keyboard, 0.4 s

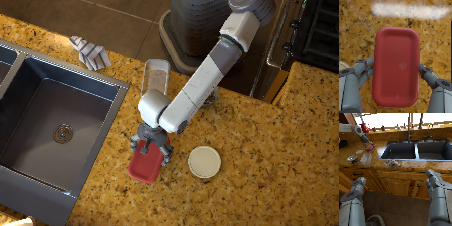R -337 889 1016, -12 46 -88, -98 7 17, 126, tips 0 -75 146, 12 74 147, -12 74 147. L -105 1098 257, -14 93 -35, -93 -1 36, 92, tips 0 57 146, 12 -52 147, -12 -52 147. Camera 1151, -4 94 34, 100 4 0

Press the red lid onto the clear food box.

R> d1 w1 L> d22 r45 w69 q3 j1 x15
